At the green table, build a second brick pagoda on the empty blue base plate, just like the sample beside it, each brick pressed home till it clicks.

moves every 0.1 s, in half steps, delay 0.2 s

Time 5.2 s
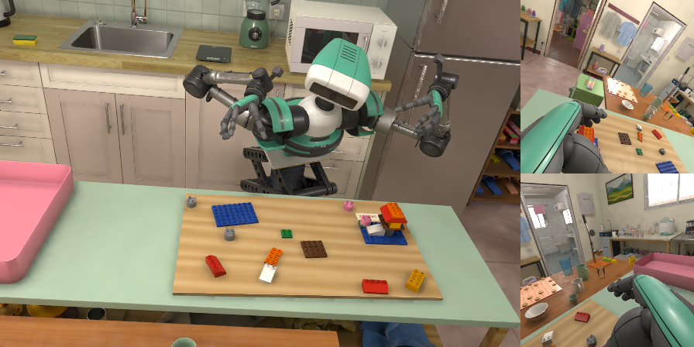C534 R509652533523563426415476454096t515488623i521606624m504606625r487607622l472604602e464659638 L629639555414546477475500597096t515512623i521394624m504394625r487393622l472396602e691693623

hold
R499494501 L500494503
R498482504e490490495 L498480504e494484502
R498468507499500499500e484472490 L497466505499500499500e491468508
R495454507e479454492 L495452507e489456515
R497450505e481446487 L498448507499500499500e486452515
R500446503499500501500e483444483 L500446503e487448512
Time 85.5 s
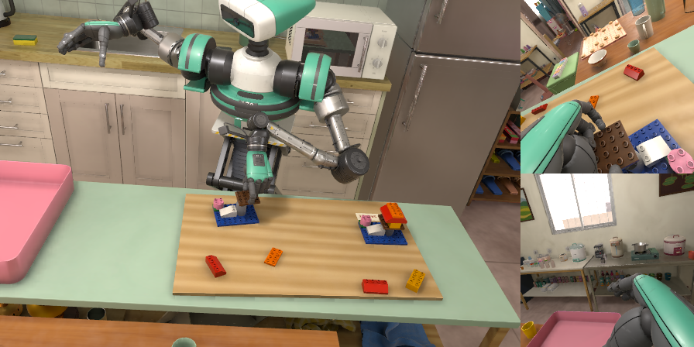C534 R391612554472563427404476515096t515488623i521606624m504606625r487607622l472604602e399615660 L511695517489599497477500597035t515487614i516420614m506455564r490457557l478459552e591677543

L499504501e500496497
hold
hold
L500500500500500503500
L501504501498500507500
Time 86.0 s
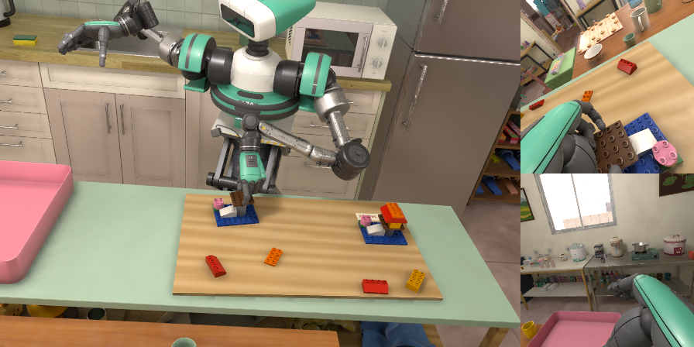C534 R391612554472563427404476515096t515488623i521606624m504606625r487607622l472604602e399615661 L508698519491600500476498597035t515487614i516420614m506455564r490457557l478459552e589672539

L503508500496500511500t501485497m500500499r499500499l500499499
L503510500495500512500
L504510502496500511500
L501506501498500507500
L500506500
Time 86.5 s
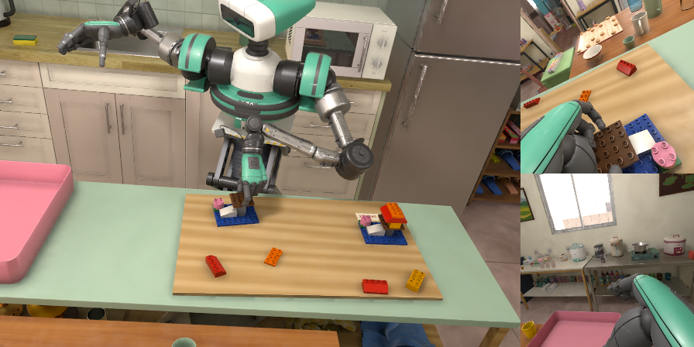C534 R390612554472563427404476515096t515488623i521606624m504606625r487607622l472604602e399615661 L508700519483599497476499597035t515487614i516420614m506455563r490457556l478458551e594673542

L500506500
L500508500
hold
hold
hold
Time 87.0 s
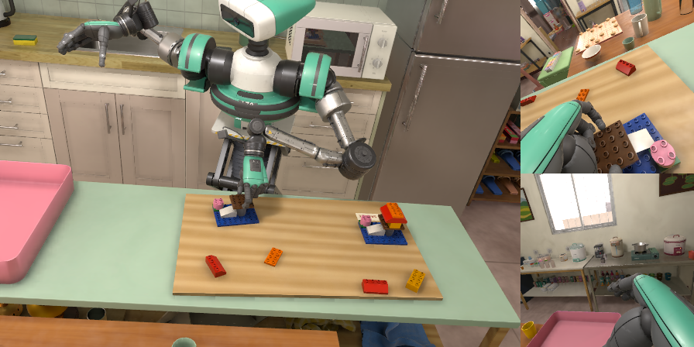C534 R390612554472563427404476515096t515488623i521606624m504606625r487607622l472604602e399615661 L508701519481598497476499597034t515487614i516420614m506455563r489457556l478458551e595674543

Lt501487497l500501500
Lt501491500i501506501m500500502r500500502l501501502
L500500500t500500505i499497506m500501506r500501504l501501503
Lt500506507i500493508m500503509r501503507l501502507
Lt499507505i500492506m500501509r500502507l500501504
Lt499507503i500488505r500501505
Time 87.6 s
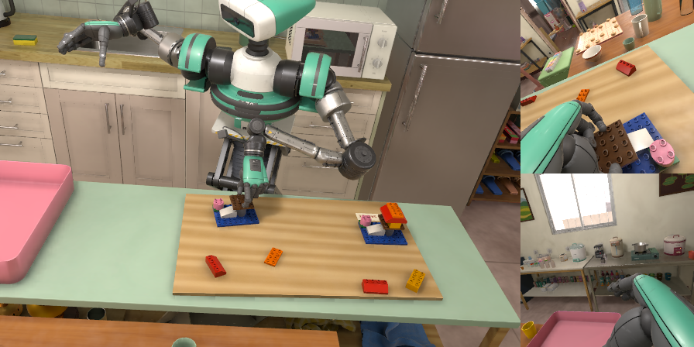C534 R390612554472563427404476515096t515488623i521606624m504606625r487607622l472604602e399615661 L508700519481598497476499597031t515486616i516422616m506456567r490458559l478459554e595674543

Li499493502l500500502
Lt500501500r500500502
Lt501501500i500501499
Li500502499
L500494500l501501501
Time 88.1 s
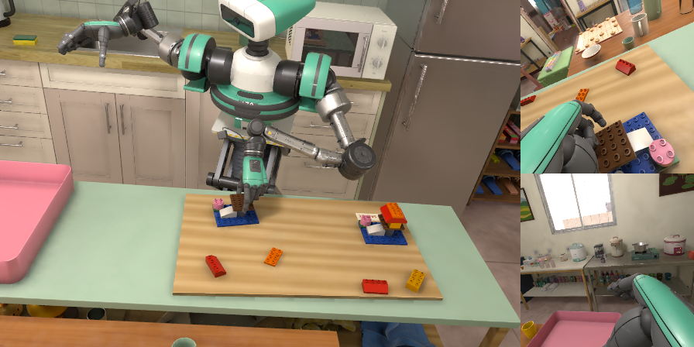C534 R390612554472563427404476515096t515488623i521606624m504606625r487607622l472604602e399615660 L508701519481598497476498597045t515493621i515410622m506457574r490460566l478460559e595674543

L500488500t499500500i500501500
L500486500
L500486500
L500486500
L500490500502500490500t501500500
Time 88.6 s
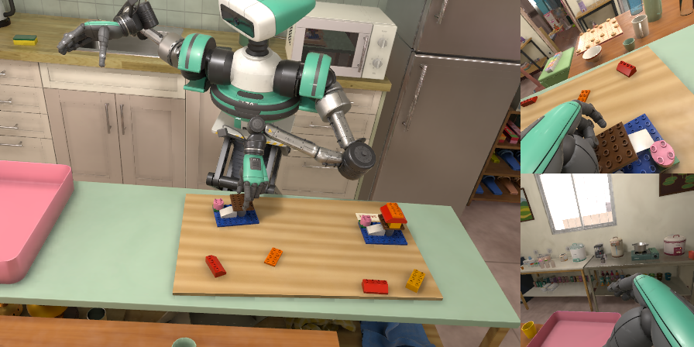C534 R390612554472563427404476515096t515488623i521606624m504606625r487607622l472604602e399615661 L508699519481598497476498597044t514494621i515412621m506457574r490460566l479461560e594673542

L500494500503500479500t501499498i500503496e470486478
L499496499504500475500t501493491i501508488e468460464
L501496499504500478500t501488486i501511487e476434457
L501496499502500485500t501489489i501510491e486448469
L501498499t501491494i501510497
